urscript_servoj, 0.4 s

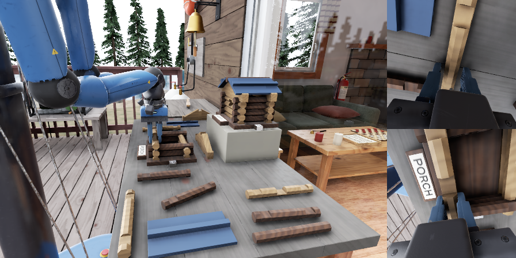R joints -47 2 94 0 -96 -43, 336 56 74, 0 0 -100, 100 0 0, 22. L joints 27 -5 93 0 -89 -25, 367 365 25, 0 0 -100, 5 -100 0, 36. Torso joints 794. Base. Camera 314 -715 362, 20 93 -31, 98 -21 2
servoj([-0.8138, 0.0426, 1.6429, 0.0007, -1.6816, -0.7573]) # right
rq_move(195) # right
servoj([0.4783, -0.0807, 1.6254, -0.0004, -1.5472, -0.4292]) # left
rq_move(157) # left
set_torso([0.794])
set_base([0.000, 0.000, 0.0000])

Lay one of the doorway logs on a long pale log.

servoj([-0.8140, 0.0429, 1.6232, 0.0010, -1.6623, -0.7571]) # right
rq_move(157) # right
servoj([0.4788, -0.0766, 1.5929, -0.0005, -1.5191, -0.4295]) # left
rq_move(255) # left
set_base([0.000, 0.000, 0.0001])
